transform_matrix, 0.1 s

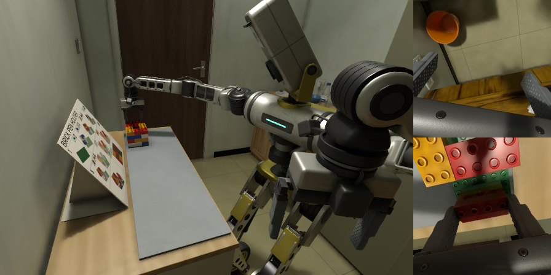R 337 -684 887, 0 1 -100, 98 -22 0, 62. L 400 300 1075, 0 0 -100, -75 66 0, 110. Base. Camera 677 380 1331, -55 -71 -43, -81 59 6
right matrix: 0.222 0.975 -0.001 0.337 0.975 -0.222 0.007 -0.684 0.006 -0.002 -1.000 0.887; gripper: 0.062
left matrix: -0.665 -0.747 -0.005 0.400 -0.747 0.665 -0.001 0.300 0.004 0.003 -1.000 1.075; gripper: 0.110
base: 0.000 0.000 0.000

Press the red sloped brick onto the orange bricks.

right matrix: 0.224 0.975 0.001 0.337 0.975 -0.224 0.004 -0.685 0.005 0.000 -1.000 0.883; gripper: 0.052
left matrix: -0.665 -0.747 -0.005 0.399 -0.747 0.665 -0.001 0.300 0.004 0.003 -1.000 1.075
